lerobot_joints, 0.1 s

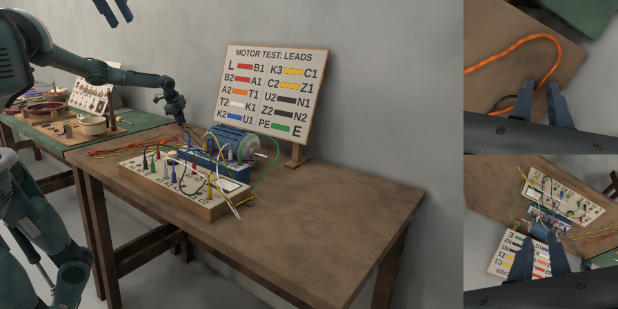R joints 124 58 -84 109 113 -87 -25, 426 -195 469, 35 34 -87, -93 19 -31, 20. L joints 42 56 -34 38 58 -59 -59, 488 682 19, 25 25 -94, 51 79 34, 20. Torso joints 453. Base. Camera 556 -858 456, 11 92 -37, 99 -11 0
{"right_j1.pos": 124.0, "right_j2.pos": 58.3, "right_j3.pos": -84.3, "right_j4.pos": 108.5, "right_j5.pos": 113.3, "right_j6.pos": -87.1, "right_j7.pos": -25.5, "right_grip.pos": 18, "left_j1.pos": 41.9, "left_j2.pos": 55.8, "left_j3.pos": -34.3, "left_j4.pos": 38.2, "left_j5.pos": 57.9, "left_j6.pos": -58.6, "left_j7.pos": -58.5, "left_grip.pos": 18, "t1.pos": 453.2, "forward.pos": 0.0, "left.pos": 0.0, "turn_left.pos": 0.0}

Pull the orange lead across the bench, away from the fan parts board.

{"right_j1.pos": 124.0, "right_j2.pos": 58.3, "right_j3.pos": -84.3, "right_j4.pos": 108.5, "right_j5.pos": 113.3, "right_j6.pos": -87.2, "right_j7.pos": -25.5, "right_grip.pos": 18, "left_j1.pos": 41.1, "left_j2.pos": 57.4, "left_j3.pos": -34.0, "left_j4.pos": 41.3, "left_j5.pos": 58.2, "left_j6.pos": -60.2, "left_j7.pos": -57.1, "left_grip.pos": 18, "t1.pos": 453.2, "forward.pos": 0.0, "left.pos": -0.2, "turn_left.pos": 0.0}
